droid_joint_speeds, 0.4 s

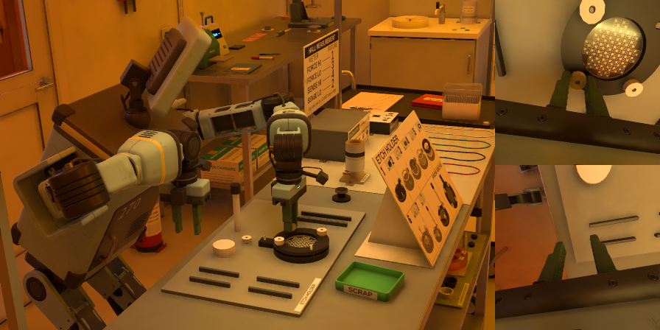R joints 149 44 -95 131 -66 88 -10, 355 -159 116, 1 0 -100, 100 10 1, 38. L joints 133 19 -97 89 -78 88 67, 528 57 58, 0 0 -100, -3 -100 0, 23. Torso joints 354. Base. Camera 1175 -1488 832, -42 84 -34, 90 43 -5

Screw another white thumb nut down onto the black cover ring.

[-0.01, 0.00, 0.00, 0.00, -0.01, 0.00, 0.00, 0.66, -0.09, 0.01, 0.11, 0.00, -0.08, 0.07, -2.23, 0.84, 0.003, 0.000, 0.000, 0.000]
